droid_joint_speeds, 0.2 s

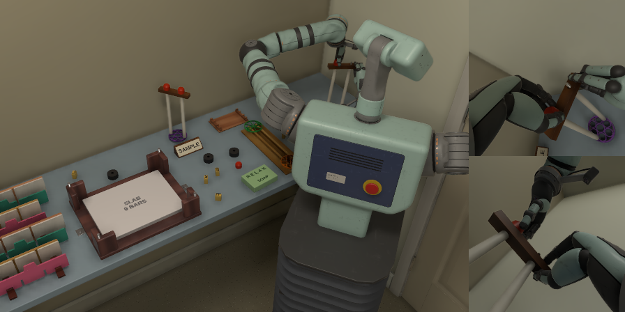R joints 53 2 -48 62 -99 -53 153, 616 123 198, 90 44 0, 0 0 100, 2, tips 13 28 104, 13 47 106, 5 38 53. L joints 82 59 -57 99 90 -96 88, 586 185 221, 0 0 -100, -100 -3 0, 14, tips 21 -26 104, 20 -52 104, 4 -53 105. Torso joints 252. Base. Camera -1104 -79 1221, 70 28 -66, 37 -93 0

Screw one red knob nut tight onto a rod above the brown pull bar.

[0.01, 0.00, 0.00, -0.01, 0.00, 0.00, 0.01, 1.00, 0.000, 0.000, 0.000, 0.000, 0.000, 0.000, 0.000, 0.000, 0.000, 0.58, -0.34, -0.69, -0.24, 0.46, -1.28, 2.60, 0.78, 0.003, 0.008, 0.000, 0.004, -0.011, 0.001, -0.002, -0.009, 0.001, 0.000, 0.000, 0.000, 0.00]
